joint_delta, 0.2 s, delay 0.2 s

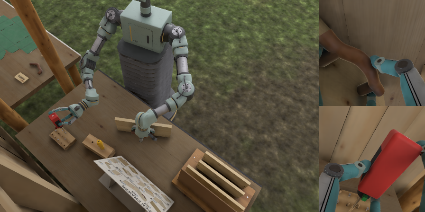R joints 49 18 -58 74 117 73 -21, 761 -207 955, 95 -32 4, -32 -95 -1, 82, tips 0 -9 144, 64 42 148, -48 37 151. L joints 79 35 -88 71 -122 93 23, 599 241 841, 2 -9 -100, 97 26 0, 84, tips 0 3 144, 59 -40 147, -65 -39 147. Torso joints 357. Base. Camera 1077 547 2141, -48 -20 -86, -41 91 2

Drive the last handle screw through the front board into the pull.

R503502502507507504488485t500533473i473474505m520473499 L500500499501498499502485t500472477i471523502m530522504 B500500500
